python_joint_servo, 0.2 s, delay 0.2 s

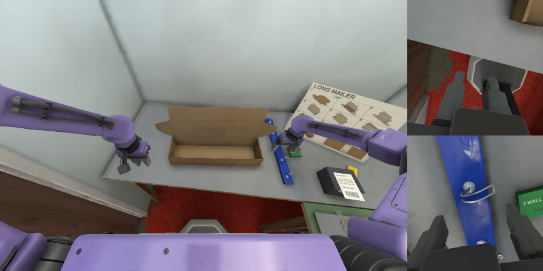R joints 109 58 37 84 -55 -66 37, 519 -430 40, 0 0 -100, -6 -100 0, 76. L joints 164 12 4 134 -13 -38 28, 371 243 182, 0 0 -100, -3 -100 0, 28. Torso joints 778. Base. Head 0 53. Camera 125 0 686, 60 0 -80, 0 -100 0
right.servo_j([1.910, 1.005, 0.651, 1.459, -0.960, -1.150, 0.653])
right.gripper.move(0.076)
left.servo_j([2.862, 0.209, 0.064, 2.338, -0.234, -0.663, 0.491])
left.gripper.move(0.028)
torso.move(0.778)
base.move(0.000, 0.000, 0.000)
head.move(-0.001, 0.921)

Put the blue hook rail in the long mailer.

right.servo_j([1.827, 0.980, 0.672, 1.417, -0.981, -1.084, 0.633])
left.servo_j([2.861, 0.209, 0.064, 2.337, -0.234, -0.664, 0.491])
